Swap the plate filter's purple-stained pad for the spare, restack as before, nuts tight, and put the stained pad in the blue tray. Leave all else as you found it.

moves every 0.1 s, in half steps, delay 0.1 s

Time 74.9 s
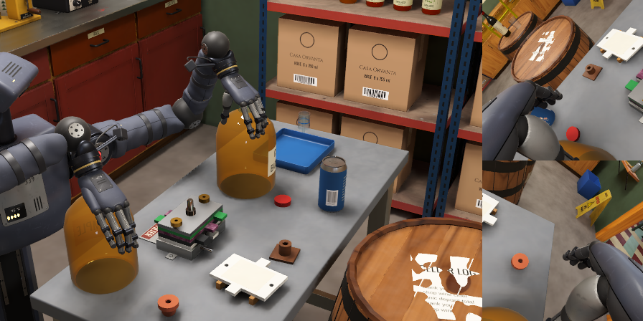C528 R435694540500600500568500427096t515488623i521606624m504606625r487607622l472604602e355664510 L499684646500600500432500573096t515512623i521394624m504394625r487393622l472396602e461700704

hold
R500498500 L500498500
R500490500e500490500 L500490500e500490500
R500480500e500480500 L498480500e500480500
R498472500e500472500 L498472500e500472500
R498464500e500466500 L498464500e500466500
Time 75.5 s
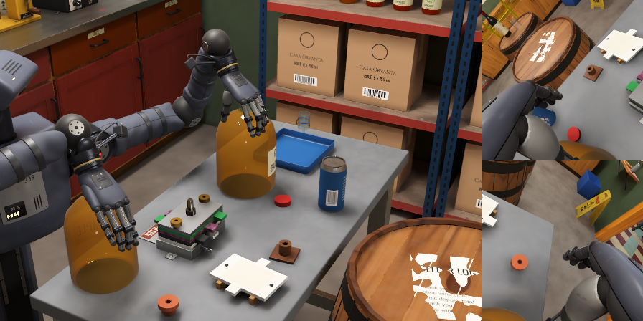C528 R436692540500600500568500427096t515488623i521606624m504606625r487607622l472604602e355661510 L499682646500600500432500573096t515512623i521394624m504394625r487393622l472396602e461697704

R500456500e500458500 L500456500e500456500
R500448500e500452502 L500448500e500448500
R498448500e500452502 L500448500e500448500
R498454500e500456500 L498452500e500454500
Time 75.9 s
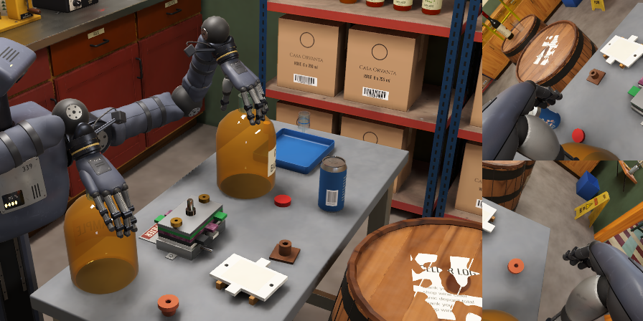C528 R436684540500600500568500427096t515488623i521606624m504606625r487607622l472604602e355653511 L499674646500600500432500573096t515512623i521394624m504394625r487393622l472396602e461688704

R500456500e500456500 L500456500e500456500
R500456498e500456500 L500456500e500456500
R500456500e500456500 L500456500e500456500
R500456500e500456500 L500456500e500456500
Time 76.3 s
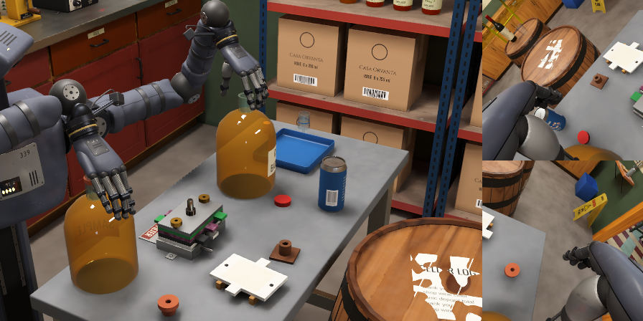C528 R435673540500600500568500427096t515488623i521606624m504606625r487607622l472604602e355643511 L499662646500600500432500573096t515512623i521394624m504394625r487393622l472396602e461678704

R500458500e500456500 L500458500e500460500
R500458500e500456500 L500458500e500458500
R498456500e500456500 L498456500e500456500
R498454500e500456500 L498454498e500454500
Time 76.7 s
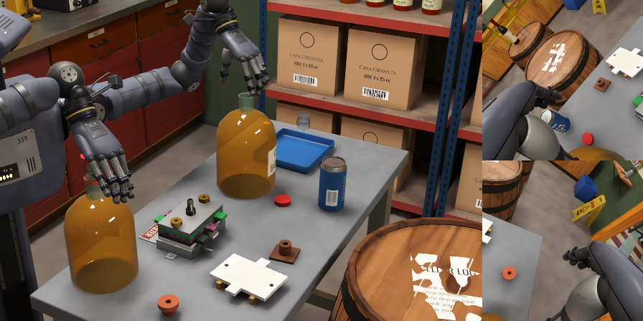C528 R436663540500600500568500427096t515488623i521606624m504606625r487607622l472604602e355634511 L499653646500600500432501573096t515512623i521394624m504394625r487393622l472396602e461669704

R498458500e500458500 L498456500e500458500
R500458500e500458500 L500458500e500458500
R500456500e500458500 L500458500e500458500
R500458500e500458500 L500460500e500460500
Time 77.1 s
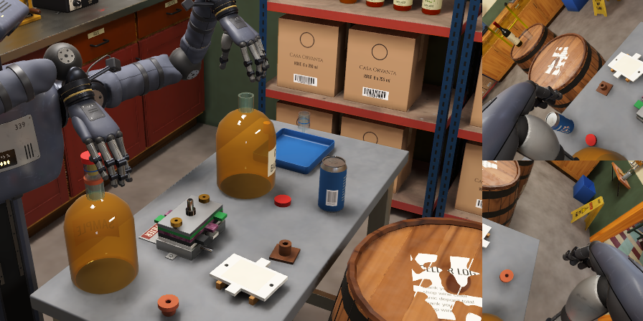C528 R435654540500600500568500427096t515488623i521606624m504606625r487607622l472604602e355624511 L499644646500600500432500573096t515512623i521394624m504394625r487393622l472396602e461660704

R500460500e500460500 L500460500e500460500
R500460498e500460500 L500460500e500460500
R500460500e500460500 L500460500e500460500
R498460500e500460500 L500460500e500460500
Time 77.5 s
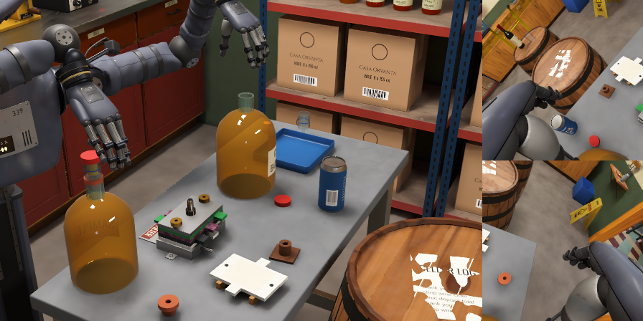C528 R436646540500600500568500427096t515488623i521606624m504606625r487607622l472604602e355616511 L499636646500600500432500573096t515512623i521394624m504394625r487393622l472396602e461651704

R498460500e500460500 L498460500e500460500
R500460500e500460500 L498460500e500460500
R500462500e500460500 L500460500e500460500
R500462500e500460498 L500460500e500462500
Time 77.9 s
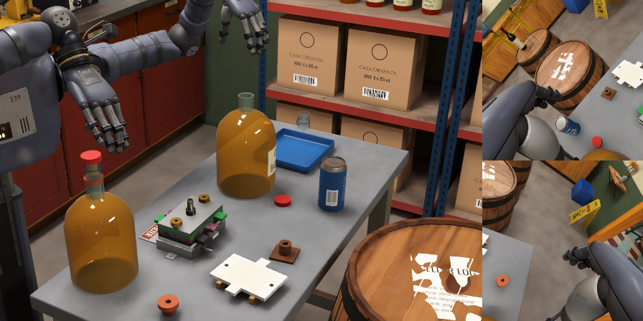C528 R435637540500600500568500427096t515488623i521606624m504606625r487607622l472604602e355607511 L499626646500600500432500573096t515512623i521394624m504394625r487393622l472396602e461642704

R500468500e500462496 L500466500e500468500
R500476500e500470496 L498476498e500476500
R498486498e500484498 L498486498
hold
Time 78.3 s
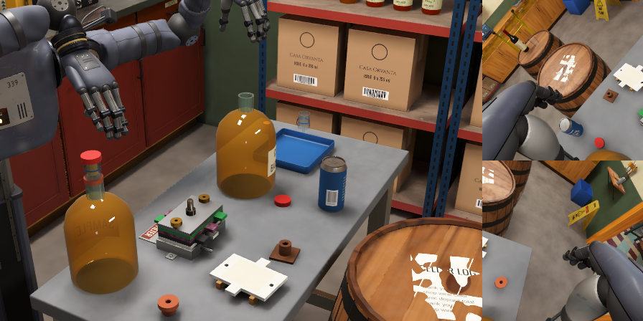C528 R436630540500600500568500427096t515488623i521606624m504606625r487607622l472604602e355599510 L499620646500600500432501573096t515512623i521394624m504394625r487393622l472396602e461635704

R500498500
L500498500
hold
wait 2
Lr500504501
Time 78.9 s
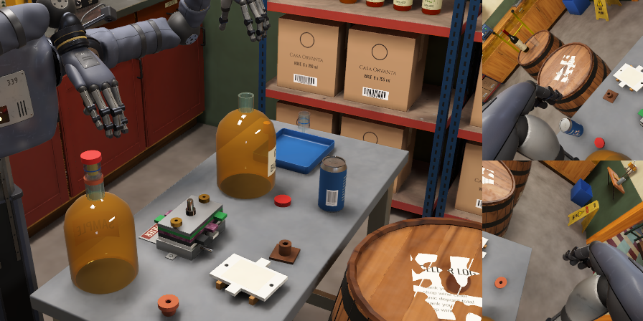C528 R435629540500600500568500427096t515488623i521606624m504606625r487607622l472604602e355599510 L499619646500600500432500573096t515512623i521394624m504394625r487393622l472396602e461635704

Li501500500m501500500r500524499l501512505
Li502500500m502500500r501557481l505543504
Li502500500r502559455l507562480
Lr502536452l505548456
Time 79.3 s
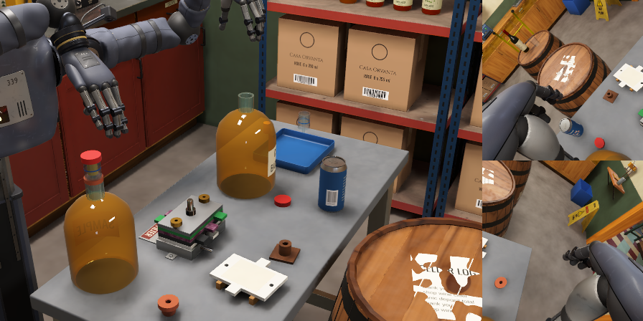C528 R435629540500600500568500427096t515488623i521606624m504606625r487607622l472604602e355599510 L499619646500600500432500573096t515512623i523395624m505394625r488439612l475427609e461635704

Lr501510469l502520458
Ll500502477
Ll501500495
L498508496500504500500t500495501i500509501m500506500r501499495l501499497
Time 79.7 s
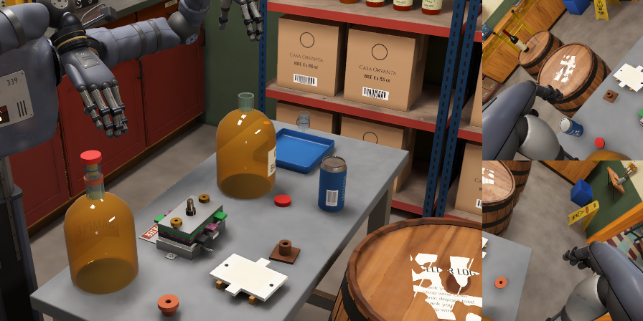C528 R435629540500600500568500427096t515488623i521606624m504606625r487607622l472604602e355599510 L499619646500600500432500573096t515512623i523394624m506394625r490461570l478462562e461635704

L489538489500514500500t500488501i500515501m500512500
L483568479500524500500t500488501i501513500m500512500
L478588471500530500500t500487500i501511500m500512500
L474596470500534500500t500488500i500512500m500512500
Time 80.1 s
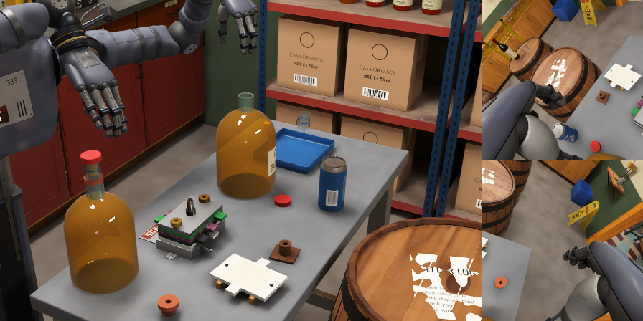C528 R435629540500600500568500427096t515488623i521606624m504606625r487607622l472604602e355599510 L497629643501600500441500581077t515500624i524410625m506406625r490460566l479461560e460642704

L472600468500536500500t500487500i500513500m500512500
L472600468500536500500t500488500i500512500m500512500
L472600468500536502500t500489500i500505500m500512500
L472598468500536502500t500492500i500504500m500505500
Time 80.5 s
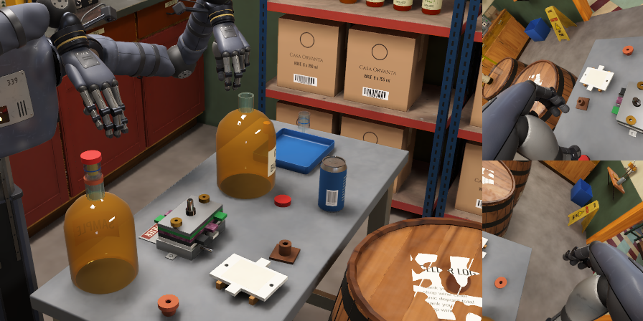C528 R435629540500600500568500427096t515488623i521606624m504606625r487607622l472604602e355599510 L491650636501600500465500593047t515485624i524425625m506422625r490460566l479461560e457659703

L474600468500536500500t500498500m500504500
L474600470498536500500t500502500i500501500m500501500
L472600470498536500500t500496499i500503499m500504499l500500499
L472598468500536500500t500499500i500501500m501501500e470540500
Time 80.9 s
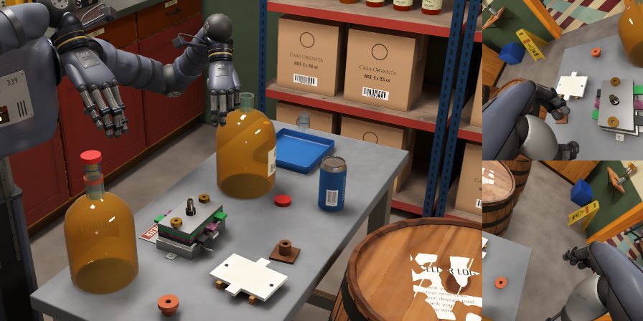C528 R436629540500600500568500427096t515488623i521606624m504606625r487607622l472604602e355599510 L486672629500600500491500600039t515481624i524427625m506427625r490460566l479461560e451673701

L474598468500536500500t500493499i500503500m500503499r500500499l500500499
L474600470500534500500t500500501i500499500m500499500r499500500l500500501
L476602473500534500500t500501500i500499500l500500501
L479598477500534500500r500500501
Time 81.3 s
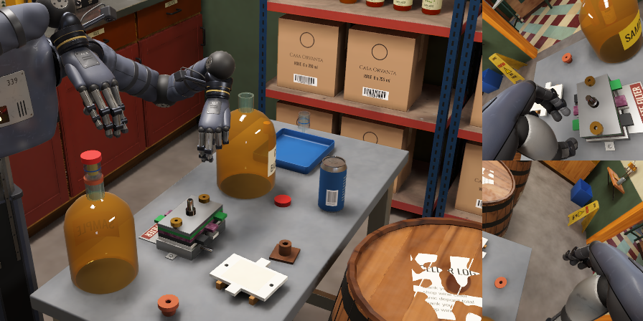C528 R435629540500600500568500427096t515488623i521606624m504606625r487607622l472604602e355599510 L480693622500600500517500599033t515477624i524429625m506429625r490460566l479461560e445681700

L485588481498532500500t500501500
L489572489498526500500
L496540494
L498510498500504498500
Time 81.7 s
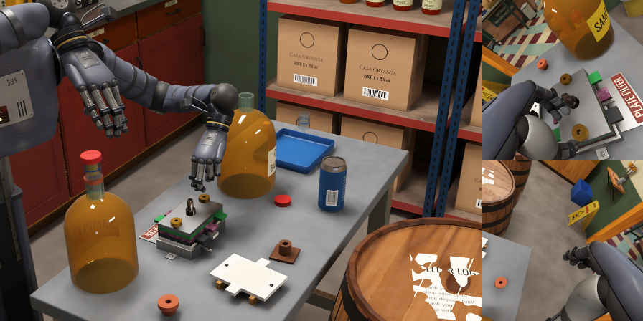C528 R435629540500600500568500427096t515488623i521606624m504606625r487607622l472604602e355599510 L477710619500600500536500593036t515479624i524428625m506428625r490460566l479461560e442685699

hold
L500498502500500500500
hold
hold
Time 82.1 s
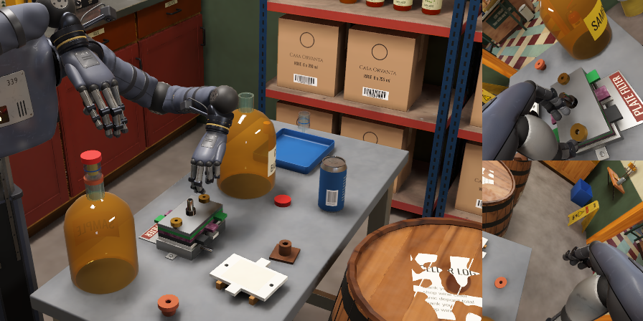C528 R435629540500600500568500427096t515488623i521606624m504606625r487607622l472604602e355599510 L477711619500600500538500593036t515479624i524428625m506428625r490460566l479461560e442685698

L500514500
L498530500
L498538500
L498536500
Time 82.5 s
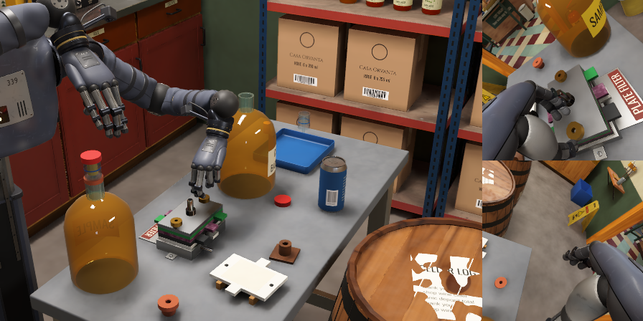C528 R435629540500600500568500427096t515488623i521606624m504606625r487607622l472604602e355599510 L477714619500600500538500593036t515479624i524428625m506428625r490460566l479461560e441686698

L500528500
L500520500
L500510500
hold
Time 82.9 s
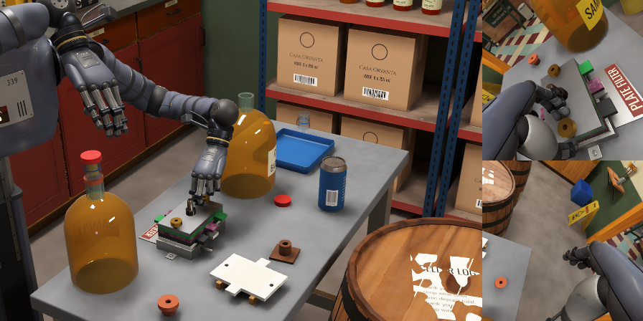C528 R435629540500600500568500427096t515488623i521606624m504606625r487607622l472604602e355599510 L477720619500600500538500593036t515479624i524428625m506428625r490460566l479461560e439688698

L500500500
hold
hold
L500502500
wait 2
L500502500t500496500i500503500m500503500
Lt500495500i500509500m500510500
Lt500495500i500509500
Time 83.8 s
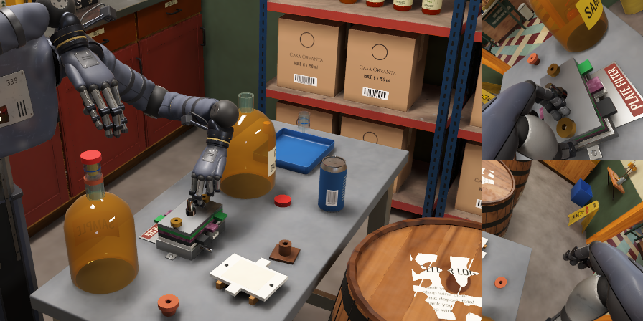C528 R435629540500600500568500427096t515488623i521606624m504606625r487607622l472604602e355599510 L477721619500600499538500593035t515478624i524428625m506428625r490460566l479461560e439688698

Lt500496500i500505500m500504500
Lt500494498i499502499m500502499l500500499
Lt502477493i498509497m500509496r500500497l500500498
Lt504464485i497517494m499517492l501500497
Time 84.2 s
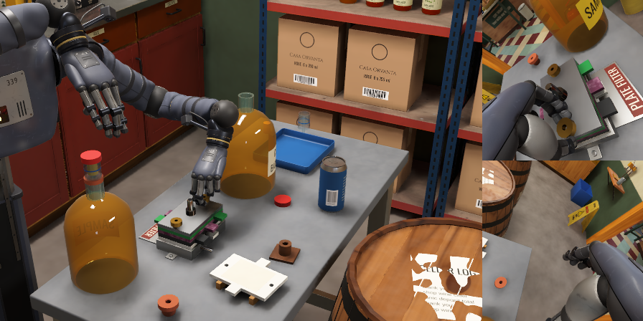C528 R435629540500600500568500427096t515488623i521606624m504606625r487607622l472604602e355599510 L477721619500600499538500593023t515473624i524435625m506435625r490460566l478461560e439688698

Lt505461482i497519493m499519491r500500497
L500502500500498500500t504461481i497520492m499520490r500500497l501499497
L500496500500484500500m500519491r500500497
L500492498500466500500t504462482r500500497l500500498
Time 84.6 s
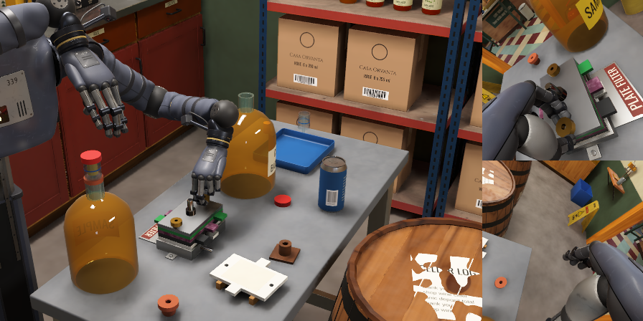C528 R435629540500600500568500427096t515488623i521606624m504606625r487607622l472604602e355599510 L477721619500600499536501593019t515471624i522436625m504437624r490460562l479460556e439688698

L500494498500440500500t504464484i499520493m501518492r500500497l500500498
L498494498500416498500t503466485i499518494m500517492l500500498e430534508
L498494498500404498500t503469487i498516495m500515493r500499497l500499498
L498494498500404500500t503473490i497513496m500513495l500499498e425546483
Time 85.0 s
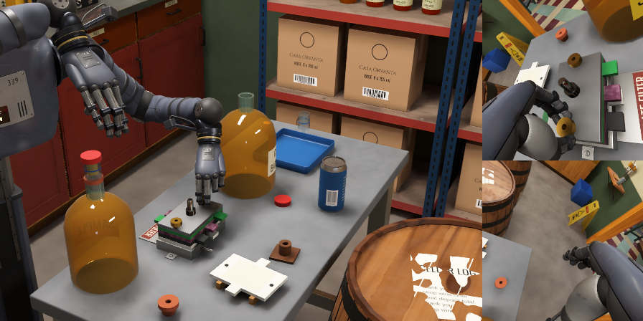C528 R436629540500600500568500427096t515488623i521606624m504606625r487607622l472604602e355599510 L477721619500600500488500599019t514471624i524437625m506437625r491460559l479460553e429693700

L500494498500404500500t503477492i498511496m500511495
L500494498500404500500t503480494i499510497m500510496r499499499l500499499e439554446
L500494498500402498500t503483495i499508497m500509496l500499499
L500496498502402500500t503483495r499499499
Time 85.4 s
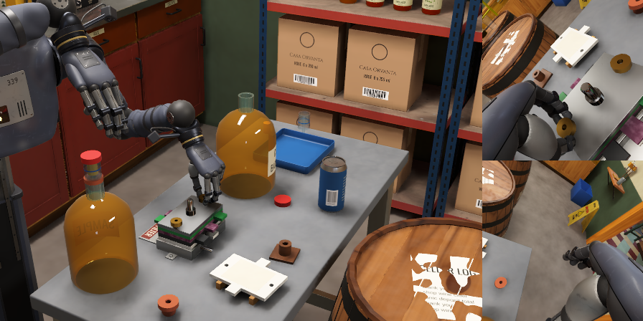C528 R436629540500600500568500427096t515488623i521606624m504606625r487607622l472604602e355599510 L477721619500600499433500574020t514472624i524437625m506436625r490459557l478459552e414703694

L500494498502404500500t503482495r500498499
L500494498500410500500t503477492i498510497m500512495
L500494498500442498500t504473490i498512496m499513494r500499500
hold
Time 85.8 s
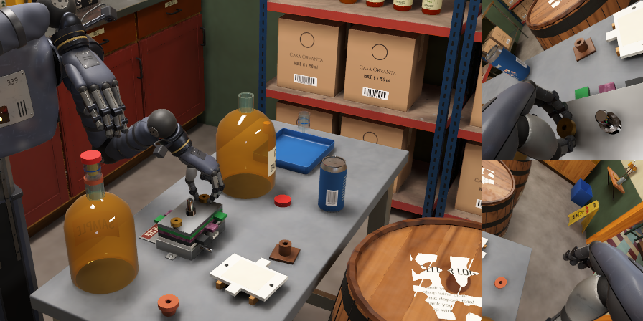C528 R436629540500600500568500427096t515488623i521606624m504606625r487607622l472604602e355599510 L477721619500600499400500507021t513472624i524437625m506436625r490457556l478458551e406713675

L500494498502498500500t505472490i498513496m499515494
hold
hold
Lt504479493i498509497m500511495
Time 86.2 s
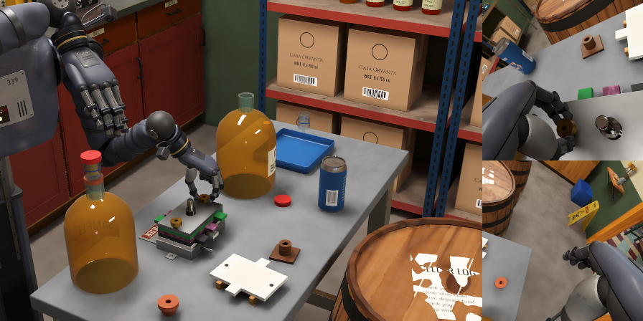C528 R436629540500600500568500427096t515488623i521606624m504606625r487607622l472604602e355599510 L477721619500600500400500504020t514472624i525438625m505437625r490457556l478458551e406714671

R498500498 Lt501493498i499503499m500503498
Lt500501500i500499500m500499500
Lt500502500i500498500m500498500
L498496500t500502500i500496500m500497500
Lt500503500i500495500m500496500
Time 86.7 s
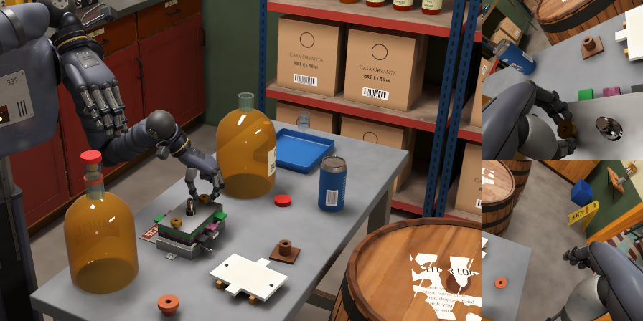C528 R436629540500600500568500427096t515488623i521606624m504606625r487607622l472604602e355599510 L477720619501600499400501504025t513475624i524436625m505435626r490457556l478458551e406714671

Lt501505500i500493500m500493500r500502503l501502502
Lt501503500r500501503l500501503
Lt501501500m501497500r500502506l501502506
Lt501500500r500501504l500501504
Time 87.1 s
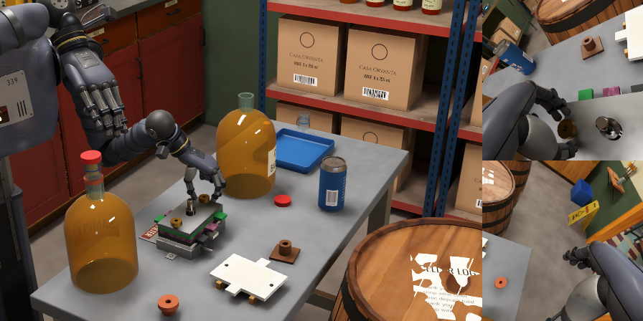C528 R435629540500600500568500427096t515488623i521606624m504606625r487607622l472604602e355599510 L477720619501600500400501504036t514479624i524429625m505428626r490458559l478459553e406714671

L500500500i499499500
L506500500500500494500r500500502l500500502
L512498497499500488500r500500502
L515498485499502490500r500500502
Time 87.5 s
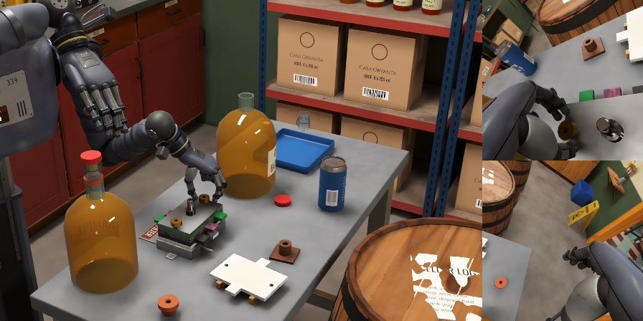C528 R435629540500600500568500427096t515488623i521606624m504606625r487607622l472604602e355599510 L478720619503600500400503504036t515479624i523428625m506428626r490459563l478460558e406714672

L520498473500506496500r500500502l501500501
L530500474500508500500t502496500
L539500488500508500500t502493499l500500501
L541500508500506498500t501491499r500501501
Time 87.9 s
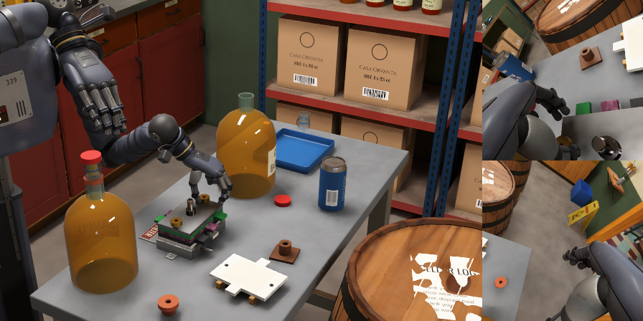C528 R435629540500600500568500427096t515488623i521606624m504606625r487607622l472604602e355599510 L483720615506600499400506508043t516485625i523428625m506428626r490459565l479461559e409714670

L532500528500506498500t498490499
L510500539500508500500t495492499
L491500541500508500500
L472500530500508500500t493502500
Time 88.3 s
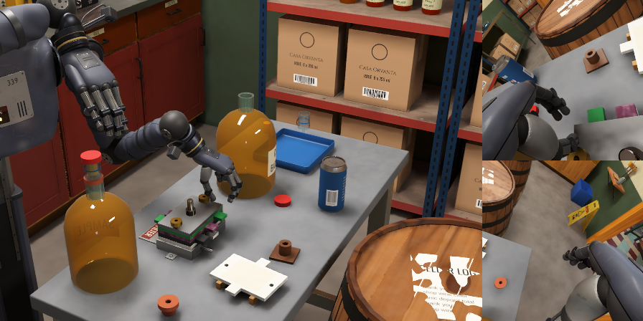C528 R436629540500600500568500427096t515488623i521606624m504606625r487607622l472604602e355599510 L487720619506600499401506513028t519471623i523428625m506428626r490460566l478461559e412713673

L461500514500508500500t495507501
L459502491500508502500t497510502
L466502472500508502500t500511502
L483502459500508500500t504510502
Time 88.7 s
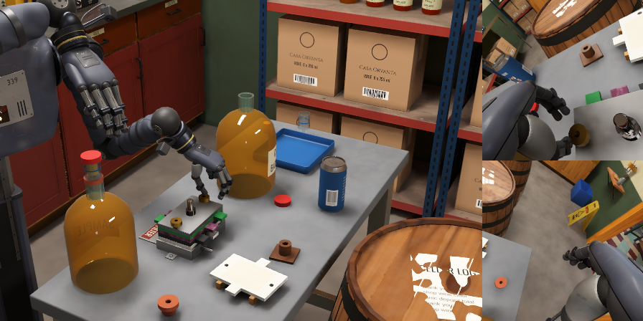C528 R436629540500600500568500427096t515488623i521606624m504606625r487607622l472604602e355599510 L482719622506600499402507517029t509472623i523428625m506428626r490460566l478461559e406712678

L501502456500508500500t508506501
L522502465500506500500t510501501
L537502480500506500500t510496500
L540502502498508500500t506492500
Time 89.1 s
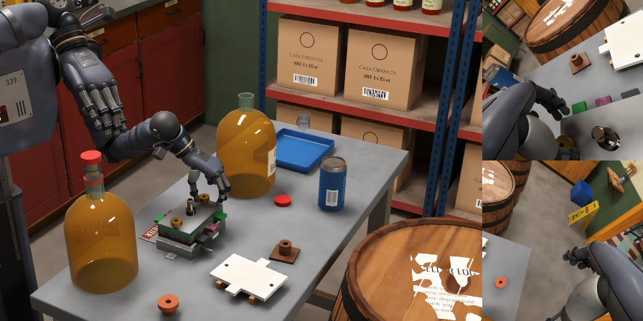C528 R435629540500600500568500427096t515488623i521606624m504606625r487607622l472604602e355599510 L481719615506600499403506523046t512488625i523428625m506428626r490460566l478461559e410713674

L535500522498508500500t502489499
L518500537500506500500t497489499
L501500542502506498500t494492499
L478500535500508500500t492499500
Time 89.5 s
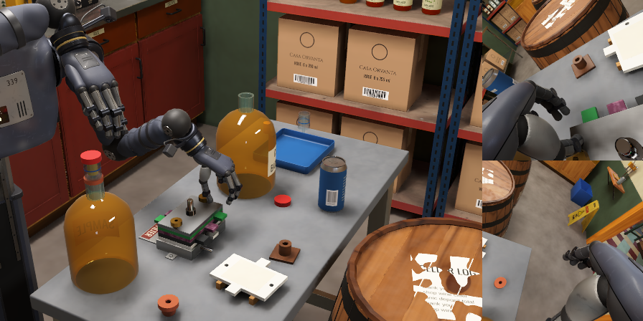C528 R436629539500600500568500427096t515488623i521606624m504606625r487607622l472604602e355599510 L487719618506600498404507528031t524473623i523428625m506428626r490460566l478461559e413712676

L461502522500508500500t490505501
L456504499500508502500t491511503
L459504479500510502500t495516504
L474502462500510502500t501518503
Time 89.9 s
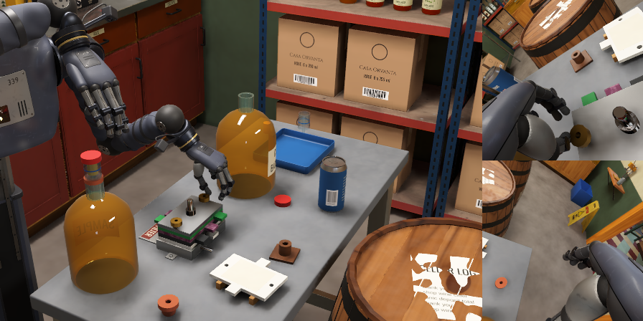C528 R436629540500600500568500427096t515488623i521606624m504606625r487607622l472604602e355599510 L482719621506600498405507532023t511466622i523428625m506428626r490460566l478461559e408710682

L491502452500508500500t508515502
L515502459500506500500t512507501
R502502496 L532502472500506500500t512499501
R504500500 L540500496500508500500t509493500
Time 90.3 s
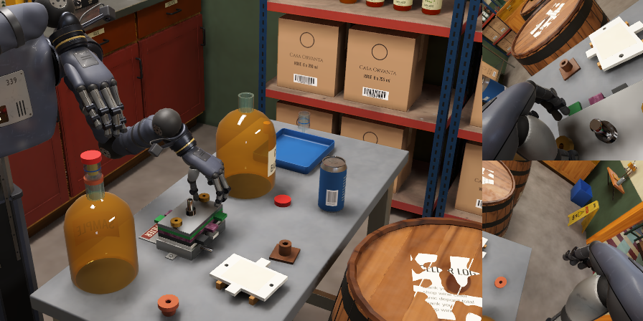C528 R435629540500600500568500427096t515488623i521606624m504606625r487607622l472604602e355599510 L481719613506600498408506538049t513492625i523428625m506428626r490460566l478461559e411711679

L537500518498508500500t504488500
L522500535500508500500t498487500
L507500542500506498500t492487500
L489502541500508498500
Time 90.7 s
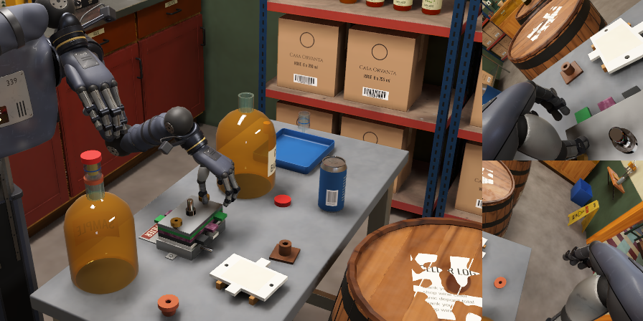C528 R435629539500600500568500427096t515488623i521606624m504606625r487607622l472604602e355599510 L486719615505600497410506543034t530477624i523428625m506428626r490460566l478461559e415710680

L470504534502508500500t486503500
L459504513502508502500t487512502
L455504489500510502500t490519503
L464504466500510502500t497522504
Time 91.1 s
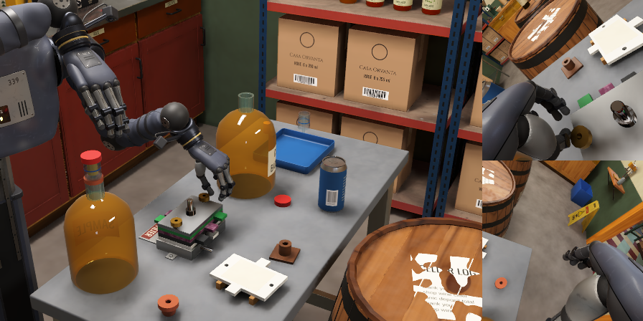C528 R436629540500600500568500427096t515488623i521606624m504606625r487607622l472604602e355599510 L482719620506600497412507547021t509464621i523428625m506428626r490460566l478461559e410708686

L479504455500508502500t504521503
R498502492 L505504454500508502500t510512502
L528504464500508500500t513503502
L539504488498508500500t512494501
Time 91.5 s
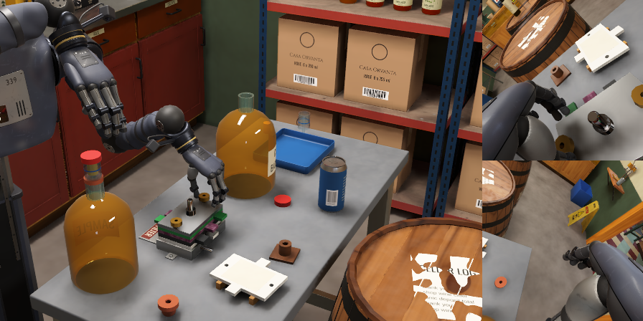C528 R435629540500600500568500427096t515488623i521606624m504606625r487607622l472604602e355599510 L480719613505600497415506552052t508494624i523428625m506428626r490460566l478460559e412709683

L541504509498508500500t508486501
R504500504 L530502530500506498500t501482500
L517502541500506498500t493482499
L497504544500508498500t487486499
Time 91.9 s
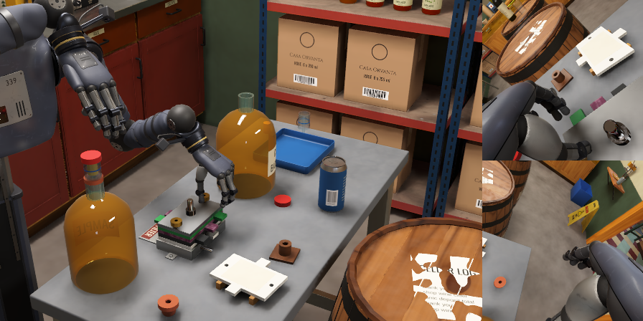C528 R435629539500600500568500427096t515488623i521606624m504606625r487607622l472604602e355599510 L485718614505600496417506556041t533483624i523428625m506428626r490460566l478461559e417708683

R504498508 L481504541502510498500t483495500
R503498510 L465506524502510500500t483507502
L458506503500508502500t484517504
L461504480500508502500t488527506
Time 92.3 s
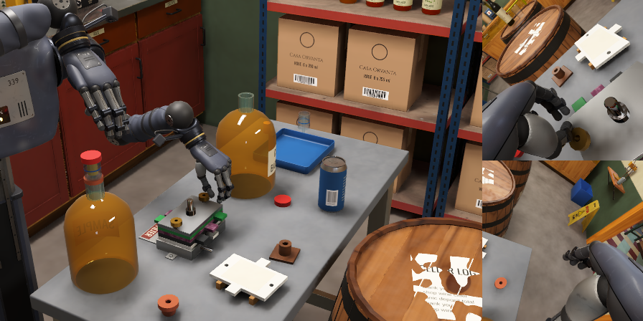C528 R436629540500600500568500427096t515488623i521606624m504606625r487607622l472604602e355599510 L483718618506600496420507560012t520455618i523428625m506428626r490460566l478461559e413706690

R492498497 L470502462500510502500t496532507
L487504457502510504500t501533506
L506506464500508504500t510533506
L517508479500508504500t517528505
